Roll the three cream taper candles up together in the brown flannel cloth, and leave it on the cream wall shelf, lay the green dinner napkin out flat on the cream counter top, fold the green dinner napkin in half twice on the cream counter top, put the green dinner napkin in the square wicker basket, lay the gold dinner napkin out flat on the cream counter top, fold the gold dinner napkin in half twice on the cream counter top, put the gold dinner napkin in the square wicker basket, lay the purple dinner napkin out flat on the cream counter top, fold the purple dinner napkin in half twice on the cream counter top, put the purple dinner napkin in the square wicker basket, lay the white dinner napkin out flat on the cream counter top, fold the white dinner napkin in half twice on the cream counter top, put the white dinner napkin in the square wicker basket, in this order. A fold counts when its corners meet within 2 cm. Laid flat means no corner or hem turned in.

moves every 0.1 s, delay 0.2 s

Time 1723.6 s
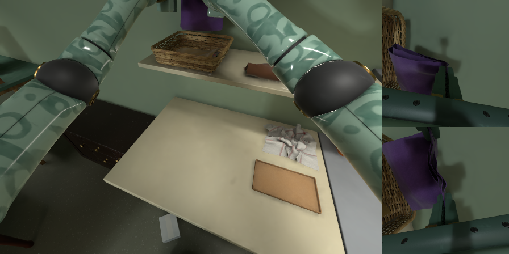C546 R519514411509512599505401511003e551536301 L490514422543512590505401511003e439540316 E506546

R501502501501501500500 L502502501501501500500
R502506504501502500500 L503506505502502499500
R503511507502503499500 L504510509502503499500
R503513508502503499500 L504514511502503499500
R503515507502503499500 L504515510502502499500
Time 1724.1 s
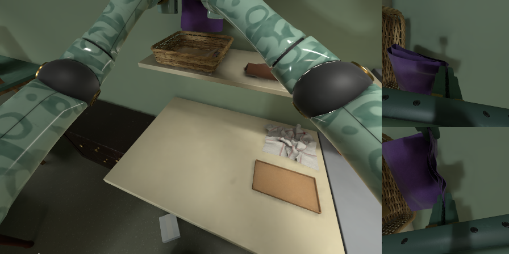C546 R520515412511511599505401510003e550537302 L491516424544511589505401510003e439541316 E506546

R503514505 L504515507
R501514503 L502514504501501500500
R501514501 L501514501
R500514500 L501513500
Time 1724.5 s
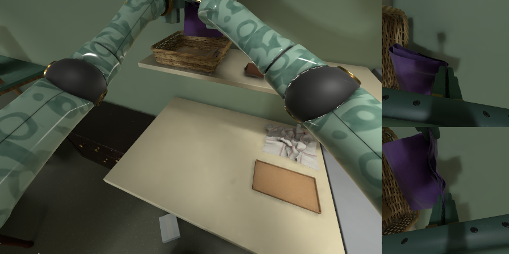C546 R521521415515508599504400508003e548539301 L493522428547509588504400508003e443540315 E506546

R500513500 L500513500
R501511500 L500511500
R500509499 L500509499499500500500
R500507498497500502500 L500507498497500502500
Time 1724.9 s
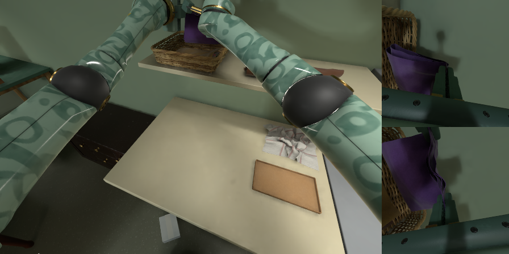C546 R521528416515509599504400508003e549542302 L493528429548508587504400507003e443544315 E506546

R499506496493500504500 L499506496494500504500
R498504494491500504500 L498504494491499505500
R497504493490499505500 L497504492489499505500
R497505492489499506500 L496505491488499506500
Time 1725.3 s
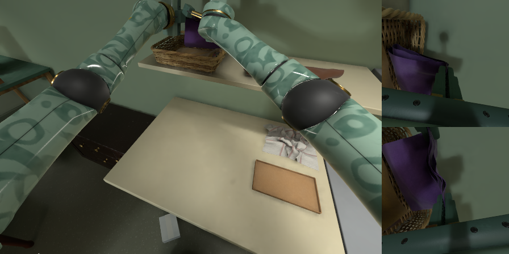C546 R521532415514514598507401513003e549544301 L493532428547514587507401512003e443545315 E506546

R497506492488499506500 L496505491488499506500
R497506492488499505500 L496506490489499506500
R496506491489499505500 L496507490489500506500
R497507491489500505500 L496507490489500506500
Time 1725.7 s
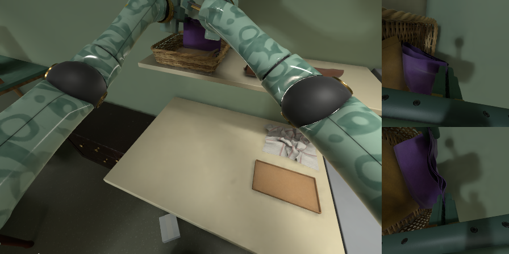C546 R520534413511530595515405528003e548542301 L491535425544532584515405529003e442541315 E506546

R497507491489500505500 L497507490489499505500
R497506492491499505500 L498506492491499504500
R498504494492499504500 L498505494492499504500
L499502496495500503500
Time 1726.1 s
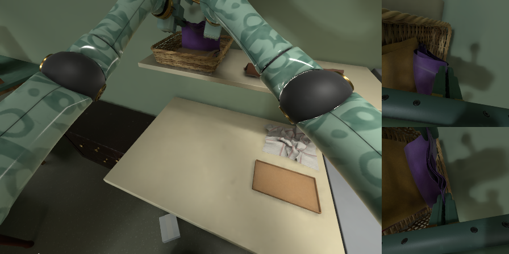C546 R518537409507546588522413544003e546539301 L490538421540549578522413543003e444536315 E506546

R500500498
hold
hold
hold
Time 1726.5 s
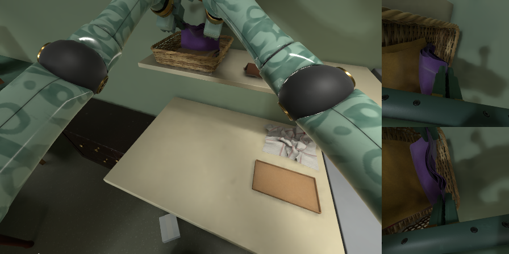C546 R518539408505552585525417550003e545538301 L489539420538556574525417550003e447532314 E506546

hold
R499502497496500502500 L498502496497499502500
R498505494493499504500 L497506493493499503500
R496507491492499504500 L496508490491499504500
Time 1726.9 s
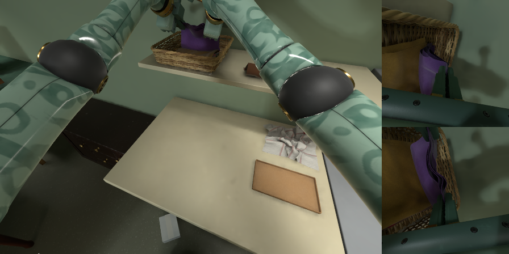C546 R518539408504553585525417550003e545538301 L489539419537556574525417550003e447532314 E506546

R496509490491499504500 L496508488491499504500
R496509490491499504500 L496508489492498504500
R497508491493499503500 L496508490493499504500
R498507491493499503500 L496508490493499503500
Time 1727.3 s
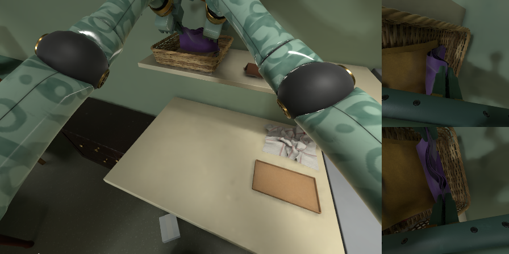C546 R516542404499563578529426560003e544536301 L487543416533567567529425560003e449529313 E506546

R498507492493499503500 L497507490494499503500
R497507492494499502500 L497507490494499503500
R497507492495499502500e505501500 L496507491494499503500
R497506492495498503500e504501501 L496507491494499502500
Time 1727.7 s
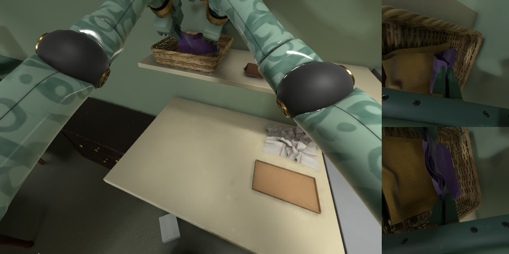C546 R515546401495570571531434568003e543536301 L486546412528574561531433567003e449529313 E506546

R498506492494498503500 L497506491495499502500
R497505493495499502500 L497505492495499502500
R497504494496500501500 L497504493496499502500
R498503494496500501500 L498503494497500502500
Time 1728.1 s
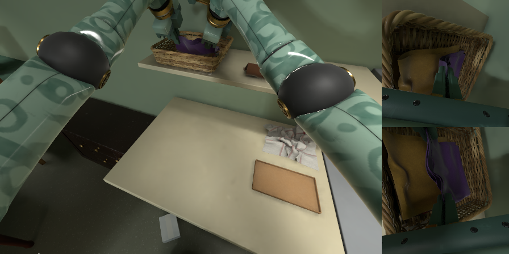C546 R514549398491575565532440573003e544537301 L484550409524580555532439573003e449529313 E506546

R499502494497500501500 L498503495497500501500
R499502495497500501500 L499501495496500501500
R499502495496500502500 L498501494496500502500
R498500495496500502500 L498500494497500502500
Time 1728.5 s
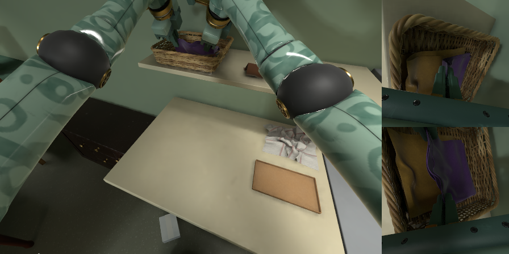C546 R513550396490578562533444576003e544537301 L483551407523583551533444576003e450529313 E506546

R498500497497500501500 L497501496497500501500e508488495
L498500497498500501500e508489495
Le504495498
hold
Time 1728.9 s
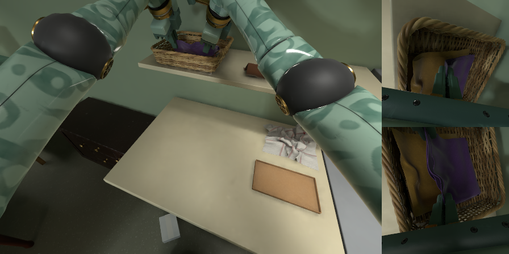C546 R512551395488581558534449579003e542535300 L482552405521585547534448578003e454524311 E506546

R500499499
hold
hold
hold
hold
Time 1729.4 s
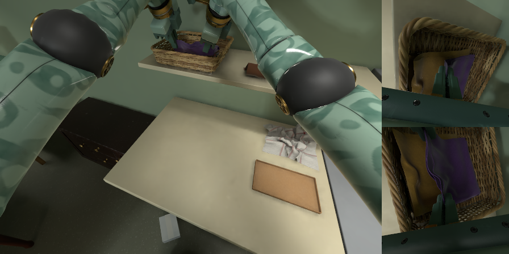C546 R512551395488581558534449579003e542535300 L482552405520586547534448578003e454522311 E506546

R500499499499499501500 L500499497499498500500
R500499498498497501500 L499499495498497501500
R499499497497495501500 L498498493497496501500e499501501
R499498497496494501500 L498498492496495501500e494508504
R499498497497495501500 L497499492496495501500e495507503
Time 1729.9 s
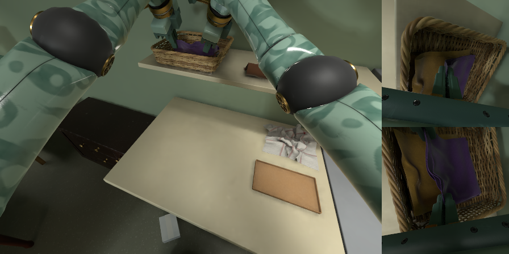C546 R512551394486581557533450580003e542534300 L482551404519586547533450580003e455522310 E506546

R499498497498496501510 L497499493497496501510e499502501
R500499498498498500509 L499499496498497501509
hold
R500498499500500500500 L499499498500500500500
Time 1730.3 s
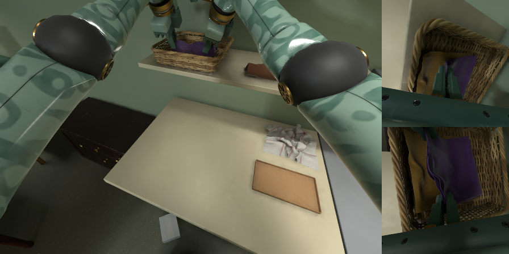C546 R512550394481583552528454584013e541528299 L481551401515589544528454584003e453524311 E506546

R500499499500500500512 L499499499500501500512
hold
hold
hold
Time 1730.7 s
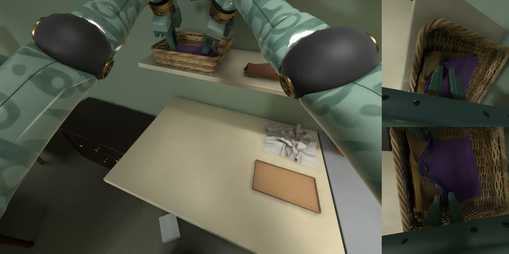C546 R512550393481584551527455585024e539525298 L481551401514589543527455585018e454524311 E506546

R500499500 L500498499
R500497499 L500497498
R499494498 L500495497
R498492496 L498492496499500500500
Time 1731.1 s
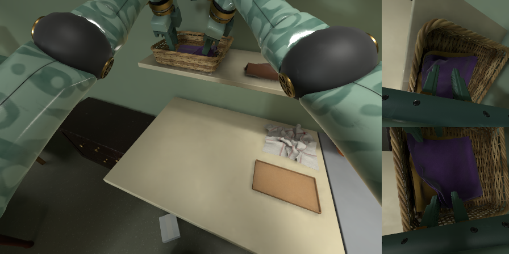C546 R512550393481584551527455585024e538524298 L481551401514589543527455585024e454523311 E506546

R498490495499500501500 L497490495
R498489494 L499488494
R499488494 L499489495
R498488495e503501501 L498489496
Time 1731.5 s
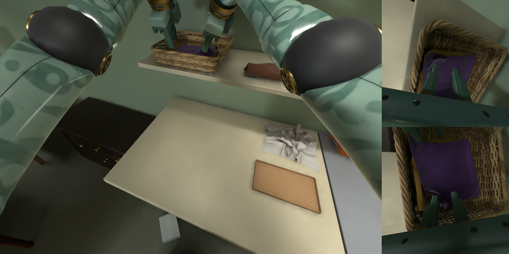C546 R511547392480584550527455585024e538522297 L480548400514589542528455585024e454521310 E506546

R498488495501501499500e505506503 L498489496500501500500
R498489495501502499500 L499488497501502500500
R498488495501503500500 L499487497502503500500
R499488495501503500500 L499487497
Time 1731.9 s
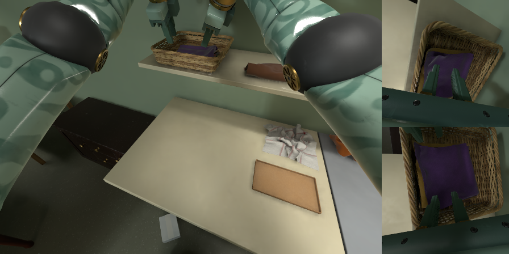C546 R510542390481584551528455585024e539522297 L480543398514589542528455585024e453520310 E506546

R499487494502503499500 L499487497501502499500
R499484494503503499500 L500484497502503499500
R498482494503503499500 L499482497503504499500
R497483494503503499500 L498483497504504499500
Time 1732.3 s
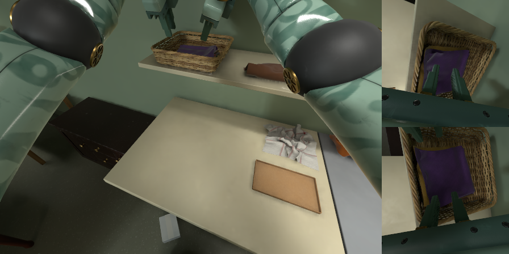C546 R510537388484583553531453583024e540524298 L480538397516588544531453583024e451519310 E506546

R497486495503503499500 L498487498503503499500
R499493497502502499500 L500493499502502499500
hold
hold
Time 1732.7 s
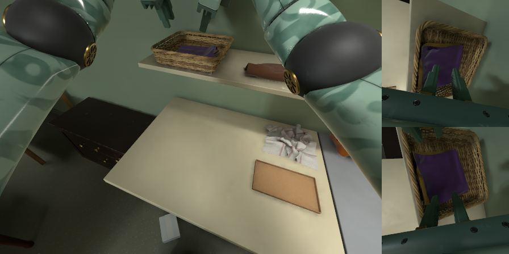C546 R509530386487581558534449579024e540524298 L479531397520586547534449579024e448519311 E506546

hold
B500499500
B499493492
B497482477
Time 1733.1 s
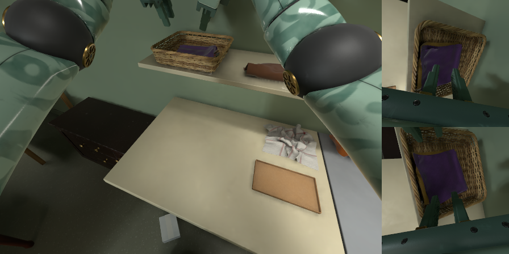C546 R509530386488581558534448578024e540524298 L479531397521586547535448578024e448520311 E506546

B494470461
B492461449
B490455443
B490453441
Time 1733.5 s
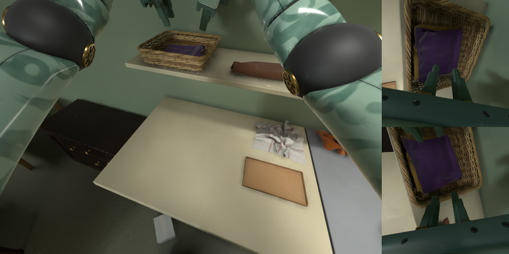C546 R509530386489581558534448578024e541524298 L479531397521586547534448578024e449520311 E506546

B491457445
B492464453
B495474466
B498486482
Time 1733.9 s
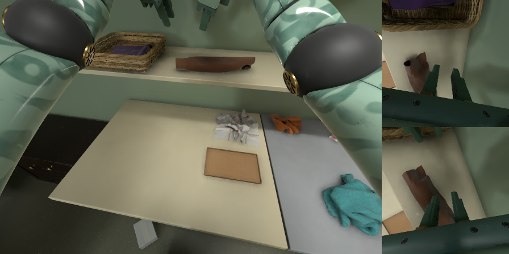C546 R509530386488580558535448578024e539524298 L479531397520586547535448578024e447520311 E506546

hold
hold
hold
hold
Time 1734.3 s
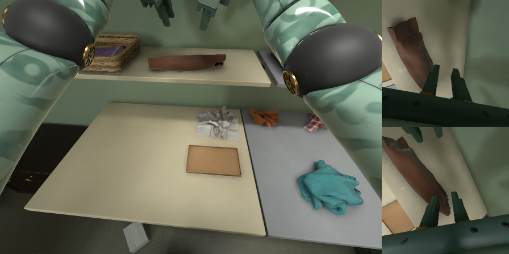C546 R508530386488580558534448578024e540524298 L479531397520586548535448578024e447520311 E506546

hold
hold
hold
hold
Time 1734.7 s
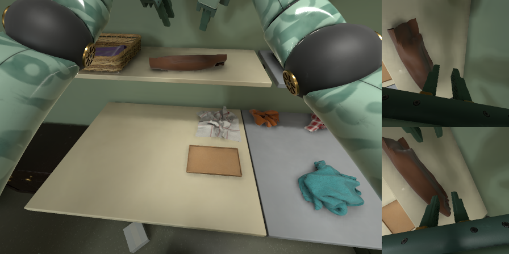C546 R509530386488580558534448578024e540524298 L479531397521586547535448578024e447520311 E506546

hold
R501500494499500499500 L500500494499500500500
R501501487498499498500 L497501487498499500500
R502502478497499498500 L493502478498498501500
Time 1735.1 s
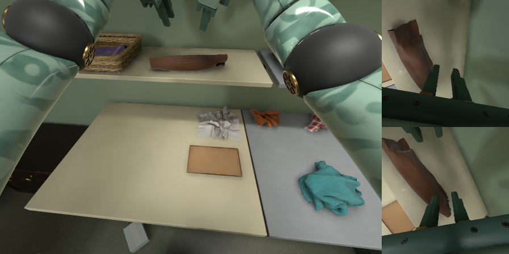C546 R509530386488581558534448578024e540524298 L479531397521586547535448578024e448520311 E506546

R503503470496499498500 L491503469498498501500
R506504462496499497500e514526506 L489503461498498501500e473532506
R507504457496498496500e527518505 L488503456497498501500e458516502
R506505454496498496500e541503504 L488504452496498501500e446499496
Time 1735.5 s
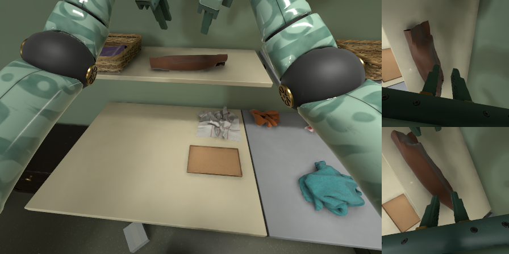C546 R509531377489583555532451581024e543533300 L477532388519587546533450580024e442532314 E506546

R507507452495498496500e551487500 L488507449495498501500e440486490
R509510452494498496500e553475495 L489510449495498501500e447482487
R510511453493498496500e548468490 L490511451494498501500
R511512458492499496500e538470488 L491511457494498501500
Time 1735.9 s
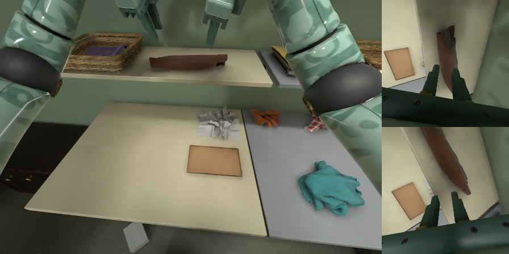C546 R511533359493585551527452583024e559536301 L472533368516588545531453582024e420534314 E506546

R511513464493499497500e530479489 L493512462495498501500
R511519469494498498500 L495518466496499501500
R512525472494498498500 L496524469495500501500
R514533475495498497500 L497534472495500501500
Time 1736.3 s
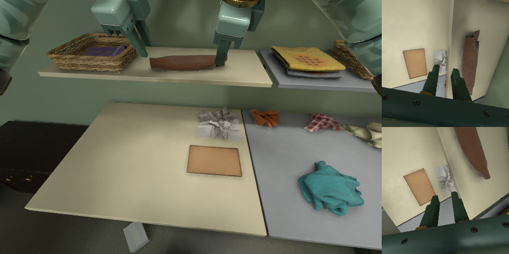C546 R515538341497589545523457587024e576525297 L468538350513591540529458586024e405530309 E506546

R515540477495498497500e522522496 L497541475496500501500
R515544481495498498500e519531497 L498544480496501501500
R515545487496498498494 L499544486496501501494
R515543493498498498500 L500543493e496534498
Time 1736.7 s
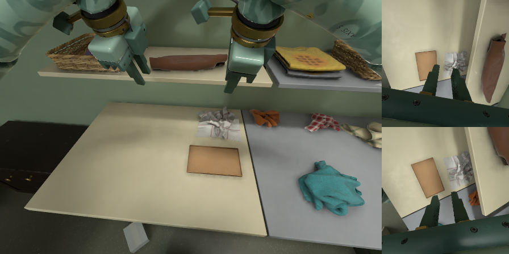C546 R521552330498592539519462591024e586530295 L466552338512593536529462588024e398535306 E506546

R515541497499499498494 L502541498501501500488
R514541499500499497500 L505541500502502499500
R513540500501498497496 L507541500502502499486
R513540501e508540488 L508540500502501499500
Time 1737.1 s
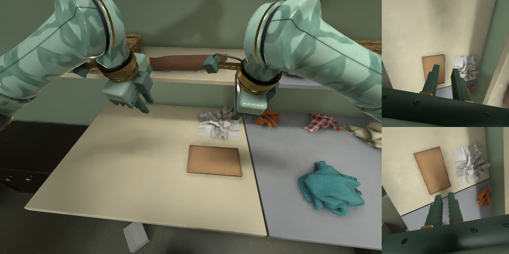C546 R527571326500593536516465592012e593545292 L466571334511593534531464588022e396550305 E506546

R514540501500499498494e507542486 L509540501502501499495
R514539502501499498500 L510538502503502499500
R513538503502499498500 L511537502503502499500e509537490
R513536507503499498500 L514536505503502499500e512536489
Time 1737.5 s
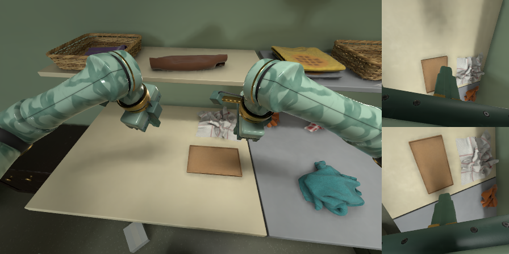C546 R533589327503593536513464592000e596562287 L470589335514592536532462587000e397566302 E506546

R514535511503500499500 L517535509504502499500
R515534516504500500500 L520534515504501498500
R515534521505500500500 L523533520504501498500
R514532525505500499500 L526531524505502498500
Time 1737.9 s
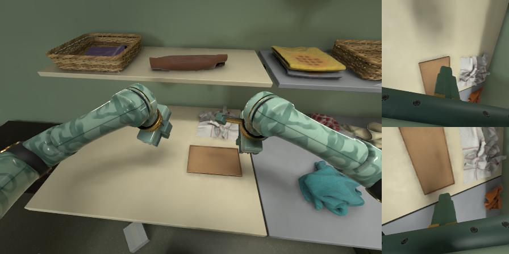C546 R539605330505592539511461591000e598577279 L476605337516590539534457584000e402581298 E506546

R514529527505500499500 L527530526505502498500
R512526528505500500500 L525527527505502498500
R511524527504500500500 L523524527504502499500
R509522528504500500500 L522521528503502499500
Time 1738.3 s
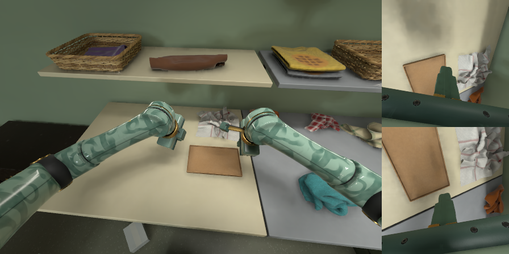C546 R545620340506589545510455589000e598586273 L486619347519588544535452580000e412590296 E506546

R508521529 L521520529503501498500
R507520531 L521519531
R507518533502500501500 L521518533502501499500
R506516531503500500500 L519516533502502499500
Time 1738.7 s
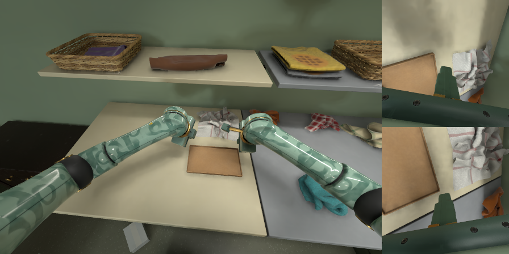C546 R550630352506587548510451587000e595589273 L496630359522586547536448578000e423592297 E506546

R505513527 L516513529
R503508521 L512508522502501499500
R502504515 L508504515
R501501507 L504501508
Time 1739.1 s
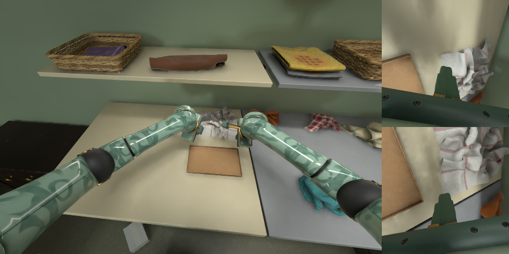C546 R553638365506586550509450586000e589589277 L504638372523585548537447576000e436589300 E506546

R500499502
R499498500501500500500
hold
R500499500
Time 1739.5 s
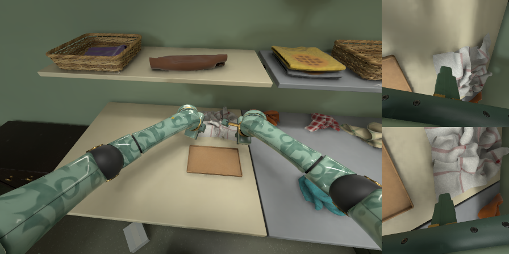C546 R554640369506586550510449586000e587588279 L507640376524584549537446575000e440587301 E506546

hold
L500499500
R501499501
hold
hold
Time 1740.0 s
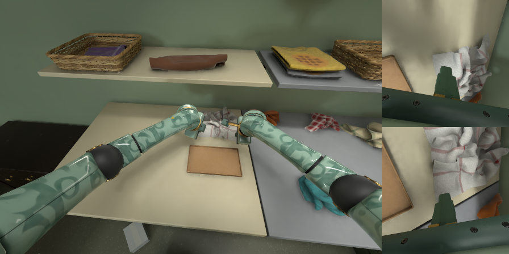C546 R554640369506586551510449585000e587588279 L507640376524584549537446575000e440587302 E506546

hold
R500502501 L501503502
R501506504499500501500 L501506504499500501500
R503509507498500501500 L501510506
R504511508497500500500 L502512508499500501500
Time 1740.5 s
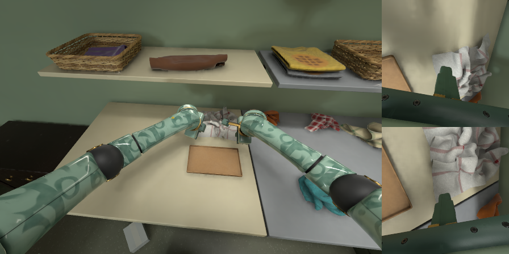C546 R555640370506586551510449585000e587588279 L507640377524584549537446575000e441587302 E506546

R503511507497500500500 L501512508499500500500
R501510505498500500500 L501511505498500500500
R501508502498500500500 L500509502
R500506501 L500506500499500501500
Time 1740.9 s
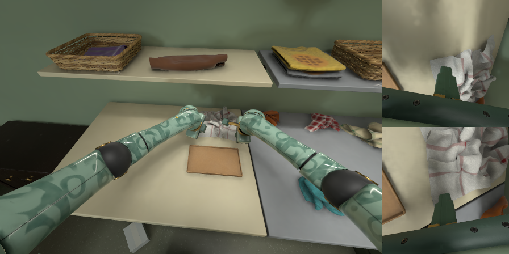C546 R556645373505588548510452587000e583587282 L507645380523585547538448576000e446585302 E506546

R500504500 L500504499
R500503499499500500500 L500503500
R500502499
hold
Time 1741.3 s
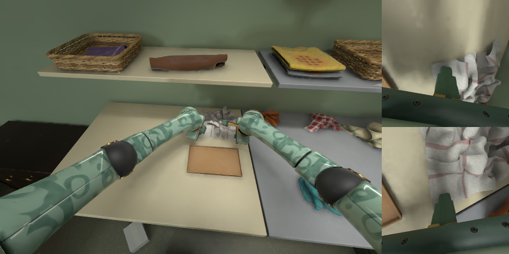C546 R556648374505589546510454588000e580587283 L508649381522586545538449577000e450584302 E506546

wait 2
L500501500
L500502500
hold
L498502500
L495502500499499501500
L491502501499498501500
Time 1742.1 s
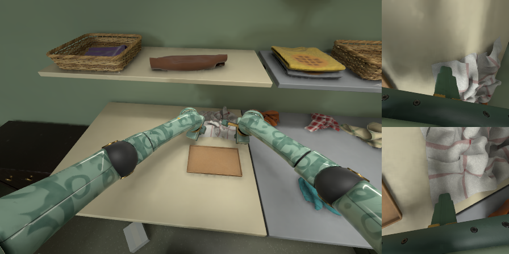C546 R556648374505589545510454588000e580587283 L508649381523586546538449577000e451584302 E506546

L486502502499497500500
L481502502499497500500
L478502502499497500500
L476502503500496501500
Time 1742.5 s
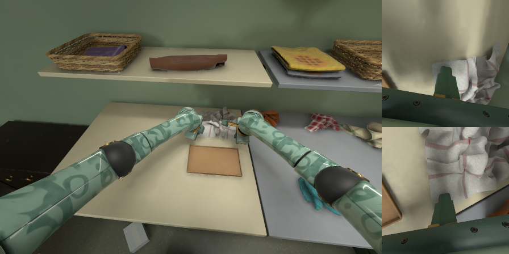C546 R556648374505589545510454588000e580587283 L504649381521587545536450579000e448585302 E506546

L475502503500496501500
L475502503499496500500
L477502503499496500500
L480502502499497501500
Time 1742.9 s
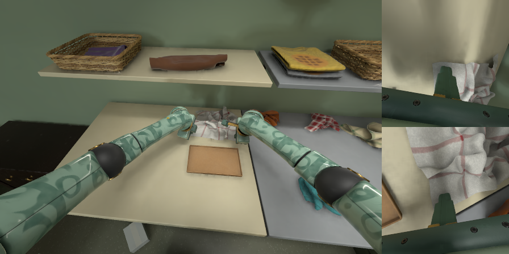C546 R556648374505589545510454588000e580587283 L495649383518587546533450580000e441587302 E506546

L486502501499497501500
L490502501
hold
L497502500500499500500
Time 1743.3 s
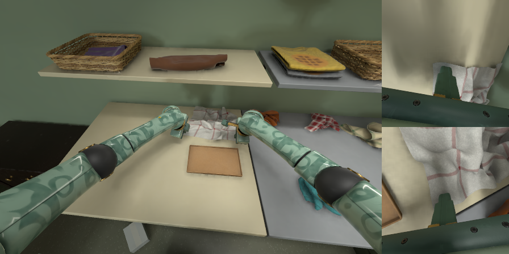C546 R556648374505589545510454588000e580587283 L487649384516587546529451582000e436587302 E506546

hold
hold
hold
R498502497 L497502498
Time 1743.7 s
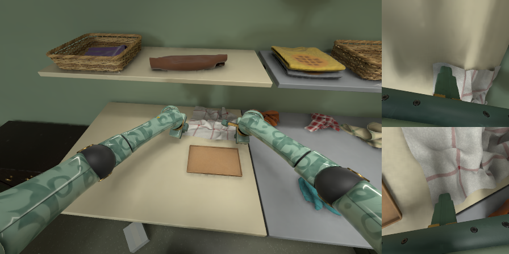C546 R556648374505589545510454588000e580587283 L486649384516587547528451583000e435588302 E506546

R496502495500499500500 L495502496499500501500
R493502493500498500500 L492502494
R490502492 L490502493499499500500
R488501492499498500500 L487502494498498500500
R486501494 L486502495
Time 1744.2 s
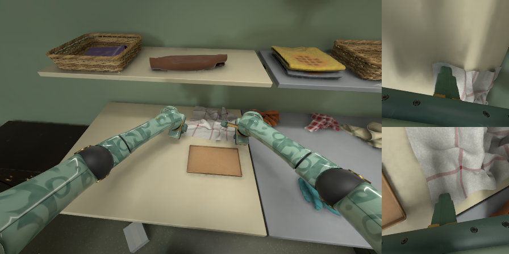C546 R555648373505589546509454588000e581588282 L484649383515587546528451583000e432588301 E506546

R486501497500498500500 L485502497499499501500
R484501498500497500500 L484502499499499501500
R482501499500496500500 L482502500499498500500
R480501500500496500500 L480502501499498500500
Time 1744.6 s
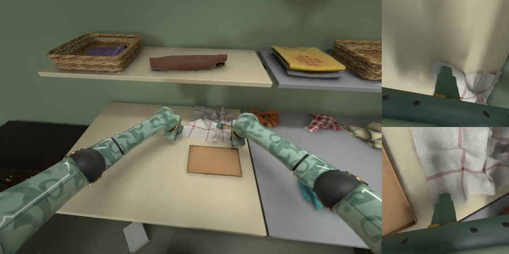C546 R549648371504589546506454589000e580589282 L479649381514588545526453584000e427590300 E506546

R478501501500496501500 L478502501499498500500
R476501501500496501500 L476502501499498501500
R476501501500496500500 L475502501499498501500
R474501501500496500500 L475502501499498500500
